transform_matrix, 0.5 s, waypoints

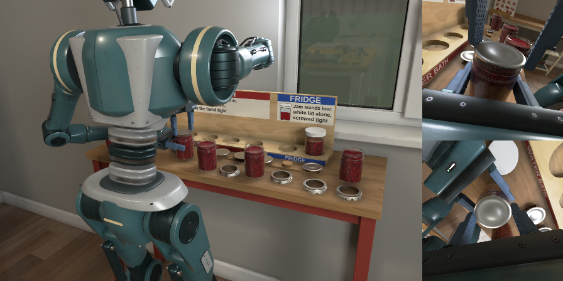R 346 82 119, -1 0 -100, 94 -33 -1, 64. L 347 74 62, 11 -98 -17, -99 -11 -1, 67. Base. Camera -656 -590 531, 82 45 -36, 47 -88 -5
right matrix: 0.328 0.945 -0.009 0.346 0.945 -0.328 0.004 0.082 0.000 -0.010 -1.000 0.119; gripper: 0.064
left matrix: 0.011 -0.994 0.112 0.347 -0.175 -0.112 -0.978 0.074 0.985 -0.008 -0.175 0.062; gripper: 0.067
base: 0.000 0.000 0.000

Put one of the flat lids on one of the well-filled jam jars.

right matrix: 0.330 0.944 -0.013 0.346 0.944 -0.330 0.003 0.083 -0.002 -0.013 -1.000 0.119; gripper: 0.074
left matrix: 0.011 -0.994 0.112 0.347 -0.173 -0.112 -0.978 0.074 0.985 -0.009 -0.173 0.062; gripper: 0.057
